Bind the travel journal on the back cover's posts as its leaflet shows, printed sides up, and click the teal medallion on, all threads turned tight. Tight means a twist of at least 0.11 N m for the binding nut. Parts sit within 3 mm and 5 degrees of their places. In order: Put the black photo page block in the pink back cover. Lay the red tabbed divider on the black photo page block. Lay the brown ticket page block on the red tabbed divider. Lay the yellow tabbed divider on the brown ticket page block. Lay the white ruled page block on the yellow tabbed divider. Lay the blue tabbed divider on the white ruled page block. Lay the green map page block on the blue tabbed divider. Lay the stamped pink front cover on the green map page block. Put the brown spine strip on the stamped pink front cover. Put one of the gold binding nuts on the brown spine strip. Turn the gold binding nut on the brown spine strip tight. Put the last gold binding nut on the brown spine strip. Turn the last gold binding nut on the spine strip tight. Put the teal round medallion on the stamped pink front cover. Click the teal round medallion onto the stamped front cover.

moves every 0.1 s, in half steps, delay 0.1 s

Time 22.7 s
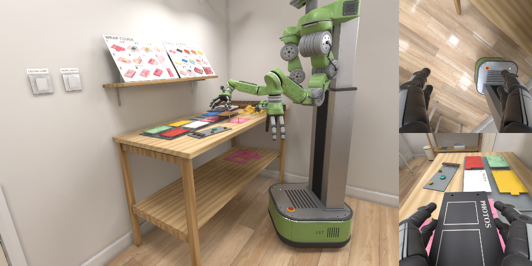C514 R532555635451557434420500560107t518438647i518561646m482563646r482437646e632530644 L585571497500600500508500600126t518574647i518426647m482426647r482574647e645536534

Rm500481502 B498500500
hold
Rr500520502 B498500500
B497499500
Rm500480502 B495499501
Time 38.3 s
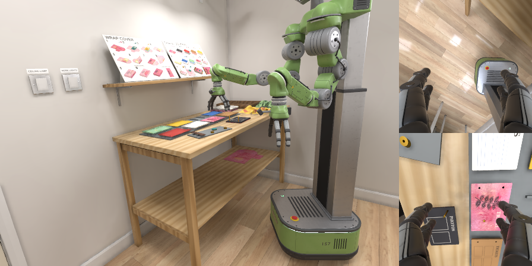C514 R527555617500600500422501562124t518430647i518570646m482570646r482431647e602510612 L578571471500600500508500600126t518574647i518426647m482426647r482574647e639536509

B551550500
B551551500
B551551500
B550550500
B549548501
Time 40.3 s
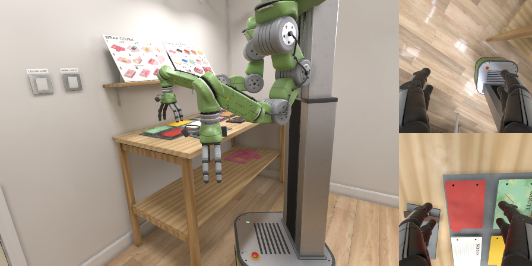C514 R454555555500600500422500562124t518430647i518570646m482570646r482431647e529510550 L506571409500600500508500600126t518574647i518426647m482426647r482574647e567536447

hold
hold
hold
R504502501
R502508501
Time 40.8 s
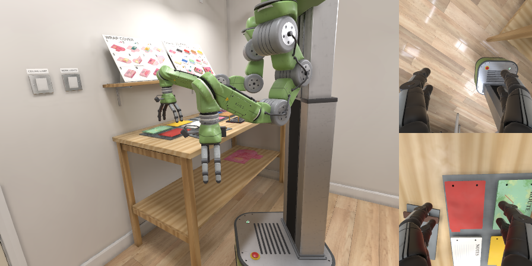C514 R454555555500600500422500562124t518430647i518570646m482570646r482431647e529510550 L505571409500600500508500600126t518574647i518426647m482426647r482574647e567536447

R502520501
R501528503
R504524501
R504512501
hold
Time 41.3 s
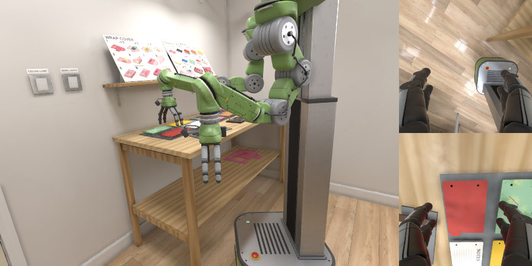C514 R454561555501600500422501562124t518430647i518570646m482570646r482431647e529512550 L505571409500600500508500600126t518574647i518426647m482426647r482574647e567536447

hold
hold
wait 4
R503506499
R501516498
R501528498
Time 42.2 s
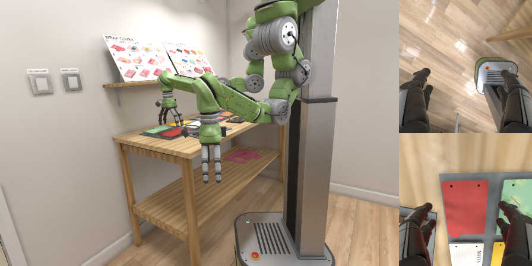C514 R454562555501600500422501562124t518430647i518570646m482570646r482431647e530513550 L506571409500600500508500600126t518574647i518426647m482426647r482574647e567536447

R499534497
R501538498
R501534498
R503530499
R502528501
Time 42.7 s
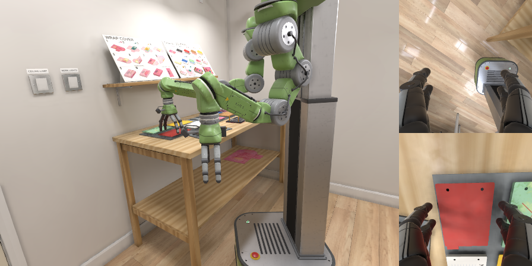C514 R454572554501600500422501562124t518430647i518570646m482570646r482431647e530517549 L505571409500600500508500600126t518574647i518426647m482426647r482574647e567536447

R502522501
R502514501
hold
hold
R502498501t500504500i500496500m500496500r500502500
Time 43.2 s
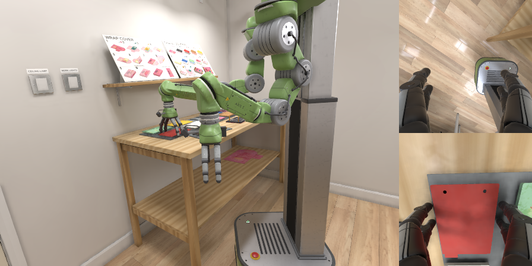C514 R454576554500600500421500562124t518430647i518570646m482570646r482431647e530520549 L506571409500600500508500600126t518574647i518426647m482426647r482574647e567536447

R502496501t500506500i500494500m500494500r500505500
R502496501m500494500
Rt500503500i500495500m500495500r500504500
Rt500502500r500503500
Rt500500501i500495501m500495501r500504501
